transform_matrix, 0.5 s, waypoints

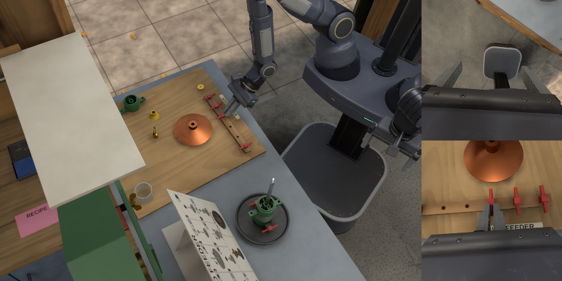R 412 -366 38, 60 -23 -76, -35 -94 0, 6. L 413 162 301, 0 0 -100, 0 -100 0, 110. Base. Camera 1156 147 1306, -41 -33 -85, -62 78 0
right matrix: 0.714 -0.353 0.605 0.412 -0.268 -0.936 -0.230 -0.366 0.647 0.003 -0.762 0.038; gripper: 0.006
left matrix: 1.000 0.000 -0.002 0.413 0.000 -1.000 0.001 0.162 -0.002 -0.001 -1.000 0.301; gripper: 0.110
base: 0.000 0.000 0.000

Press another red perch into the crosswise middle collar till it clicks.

right matrix: 0.720 -0.337 0.607 0.414 -0.257 -0.942 -0.218 -0.363 0.645 0.001 -0.764 0.065; gripper: 0.000
left matrix: 1.000 0.000 -0.001 0.413 0.000 -1.000 0.002 0.162 -0.001 -0.002 -1.000 0.301
